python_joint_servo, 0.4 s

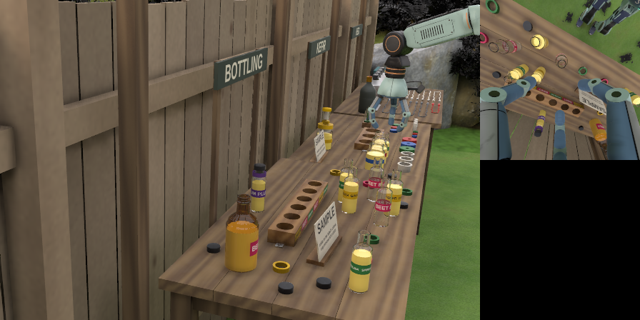R joints 24 13 93 3 69 -112, 434 -189 339, 0 1 -100, 6 100 1, 72, tips 0 -50 147, 35 20 147, -35 20 147. Torso joints 307. Base. Camera 316 1619 743, 30 -91 -30, -94 -33 4
arm.servo_j([0.425, 0.222, 1.632, 0.050, 1.202, -1.950])
arm.gripper.move(0.072)
arm.move_thumb(0.000, -0.050, 0.147)
arm.move_index(0.035, 0.020, 0.147)
arm.move_middle(-0.035, 0.020, 0.147)
torso.move(0.307)
base.move(0.000, 0.000, 0.000)

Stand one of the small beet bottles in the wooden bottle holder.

arm.servo_j([0.555, 0.402, 1.520, 0.056, 1.138, -2.058])
arm.gripper.move(0.049)
arm.move_thumb(0.000, -0.034, 0.147)
arm.move_index(0.028, 0.016, 0.147)
arm.move_middle(-0.028, 0.016, 0.147)
